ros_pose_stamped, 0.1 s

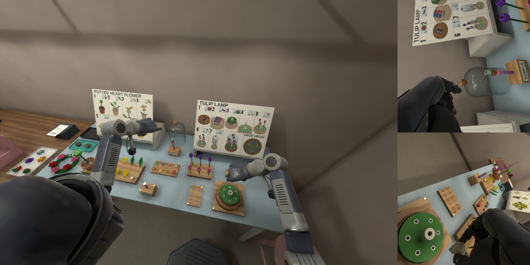R 452 -38 936, 26 12 -96, -41 91 0, 7, tips 14 31 124, 16 62 125, 7 44 64, -10 41 57, -21 41 52. L 521 449 1055, 46 44 -77, -69 72 0, 72, tips 15 12 123, 16 -105 124, 6 -44 75, -10 -40 66, -22 -39 60. Base. Camera 110 27 1572, 67 22 -71, 32 -95 0
right_pose: {position: {x: 0.4520, y: -0.0384, z: 0.9360}, orientation: {x: -0.205, y: 0.968, z: 0.031, w: 0.142}}
right_gripper: {position: 0.0073}
right_thumb: {thumb_x: 0.0142, thumb_y: 0.0306, thumb_z: 0.1242}
right_index: {index_x: 0.0159, index_y: 0.0619, index_z: 0.1254}
right_middle: {middle_x: 0.0068, middle_y: 0.0440, middle_z: 0.0641}
right_ring: {ring_x: -0.0098, ring_y: 0.0412, ring_z: 0.0568}
right_little: {little_x: -0.0214, little_y: 0.0408, little_z: 0.0518}
left_pose: {position: {x: 0.5207, y: 0.4488, z: 1.0554}, orientation: {x: -0.350, y: 0.874, z: 0.125, w: 0.313}}
left_gripper: {position: 0.0719}
left_thumb: {thumb_x: 0.0151, thumb_y: 0.0123, thumb_z: 0.1230}
left_index: {index_x: 0.0156, index_y: -0.1055, index_z: 0.1238}
left_middle: {middle_x: 0.0059, middle_y: -0.0439, middle_z: 0.0747}
left_ring: {ring_x: -0.0101, ring_y: -0.0398, ring_z: 0.0663}
left_little: {little_x: -0.0215, little_y: -0.0390, little_z: 0.0596}
base: {forward: 0.0000, left: 0.0000, turn_left: 0.000}

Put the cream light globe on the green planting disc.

right_pose: {position: {x: 0.4186, y: -0.0435, z: 0.9267}, orientation: {x: -0.209, y: 0.968, z: 0.031, w: 0.136}}
right_gripper: {position: 0.0000}
right_thumb: {thumb_x: 0.0204, thumb_y: 0.0658, thumb_z: 0.1080}
right_index: {index_x: 0.0224, index_y: 0.0270, index_z: 0.1072}
right_middle: {middle_x: 0.0068, middle_y: 0.0444, middle_z: 0.0629}
right_ring: {ring_x: -0.0102, ring_y: 0.0423, ring_z: 0.0558}
right_little: {little_x: -0.0212, little_y: 0.0410, little_z: 0.0510}
left_pose: {position: {x: 0.5209, y: 0.4489, z: 1.0553}, orientation: {x: -0.350, y: 0.874, z: 0.126, w: 0.313}}
left_thumb: {thumb_x: 0.0150, thumb_y: 0.0119, thumb_z: 0.1231}
left_index: {index_x: 0.0158, index_y: -0.1056, index_z: 0.1242}
left_middle: {middle_x: 0.0059, middle_y: -0.0439, middle_z: 0.0746}
left_ring: {ring_x: -0.0102, ring_y: -0.0399, ring_z: 0.0663}
left_little: {little_x: -0.0210, little_y: -0.0393, little_z: 0.0592}
base: {forward: -0.0001, left: -0.0001, turn_left: 0.000}
